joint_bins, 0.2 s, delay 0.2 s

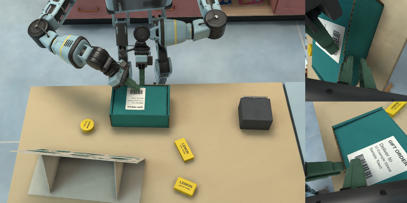R joints 102 38 -71 95 -90 55 -21, 595 -64 102, 25 68 -69, 94 -33 1, 0. L joints 110 11 -90 105 -144 88 -2, 550 -38 73, 69 -9 -72, -72 8 -69, 14. Torso joints 356. Base. Camera 1604 -94 1427, -57 5 -82, 11 99 -1

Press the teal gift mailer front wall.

132 139 134 132 134 134 132 0 138 137 139 138 144 136 121 32 128 128 128 128
